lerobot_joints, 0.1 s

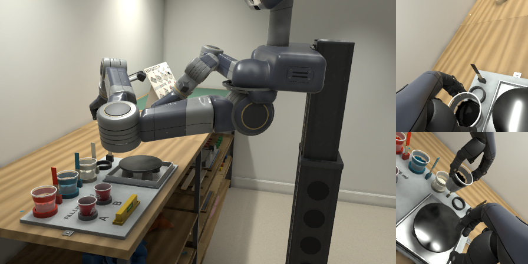R joints 38 102 -83 128 66 -85 86, 395 -79 172, 0 0 -100, 99 11 0, 33, tips 15 23 125, 24 71 126, 7 70 125, -10 40 66, -21 39 59. L joints 24 86 -73 84 77 -71 21, 543 -2 185, -9 -7 -99, -77 64 2, 51, tips 15 -13 124, 24 -79 125, 6 -79 125, -10 -41 57, -22 -41 52. Torso joints 575. Base. Camera 6 1075 538, 21 -93 -29, -97 -23 4
{"right_j1.pos": 37.8, "right_j2.pos": 101.6, "right_j3.pos": -83.4, "right_j4.pos": 127.6, "right_j5.pos": 65.9, "right_j6.pos": -84.7, "right_j7.pos": 86.3, "right_grip.pos": 34, "right_thumb_x.pos": 15.1, "right_thumb_y.pos": 23.0, "right_thumb_z.pos": 124.7, "right_index_x.pos": 24.0, "right_index_y.pos": 70.8, "right_index_z.pos": 125.8, "right_middle_x.pos": 6.5, "right_middle_y.pos": 70.4, "right_middle_z.pos": 125.3, "right_ring_x.pos": -9.5, "right_ring_y.pos": 40.3, "right_ring_z.pos": 65.8, "right_little_x.pos": -21.4, "right_little_y.pos": 38.8, "right_little_z.pos": 59.4, "left_j1.pos": 24.4, "left_j2.pos": 85.7, "left_j3.pos": -73.2, "left_j4.pos": 84.1, "left_j5.pos": 77.2, "left_j6.pos": -70.5, "left_j7.pos": 21.0, "left_grip.pos": 53, "left_thumb_x.pos": 15.1, "left_thumb_y.pos": -13.1, "left_thumb_z.pos": 124.4, "left_index_x.pos": 23.6, "left_index_y.pos": -78.8, "left_index_z.pos": 125.2, "left_middle_x.pos": 6.1, "left_middle_y.pos": -78.6, "left_middle_z.pos": 125.4, "left_ring_x.pos": -9.8, "left_ring_y.pos": -41.0, "left_ring_z.pos": 57.2, "left_little_x.pos": -21.6, "left_little_y.pos": -40.7, "left_little_z.pos": 52.1, "t1.pos": 575.3, "forward.pos": 0.0, "left.pos": 0.0, "turn_left.pos": 0.0}

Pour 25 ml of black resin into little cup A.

{"right_j1.pos": 37.8, "right_j2.pos": 101.6, "right_j3.pos": -83.3, "right_j4.pos": 127.6, "right_j5.pos": 65.9, "right_j6.pos": -84.7, "right_j7.pos": 86.3, "right_grip.pos": 35, "right_thumb_x.pos": 14.9, "right_thumb_y.pos": 22.9, "right_thumb_z.pos": 124.8, "right_index_x.pos": 24.0, "right_index_y.pos": 70.8, "right_index_z.pos": 125.8, "right_middle_x.pos": 6.5, "right_middle_y.pos": 70.2, "right_middle_z.pos": 125.2, "right_ring_x.pos": -9.6, "right_ring_y.pos": 40.2, "right_ring_z.pos": 65.8, "right_little_x.pos": -21.3, "right_little_y.pos": 38.8, "right_little_z.pos": 59.5, "left_j1.pos": 31.5, "left_j2.pos": 88.3, "left_j3.pos": -71.5, "left_j4.pos": 91.2, "left_j5.pos": 80.2, "left_j6.pos": -75.1, "left_j7.pos": 17.8, "left_grip.pos": 37, "left_thumb_x.pos": 15.4, "left_thumb_y.pos": -25.0, "left_thumb_z.pos": 123.4, "left_index_x.pos": 22.7, "left_index_y.pos": -73.6, "left_index_z.pos": 125.1, "left_middle_x.pos": 6.6, "left_middle_y.pos": -73.0, "left_middle_z.pos": 124.3, "left_ring_x.pos": -9.9, "left_ring_y.pos": -41.2, "left_ring_z.pos": 56.8, "left_little_x.pos": -21.2, "left_little_y.pos": -40.7, "left_little_z.pos": 52.0, "t1.pos": 575.0, "forward.pos": 0.0, "left.pos": 0.0, "turn_left.pos": 0.0}
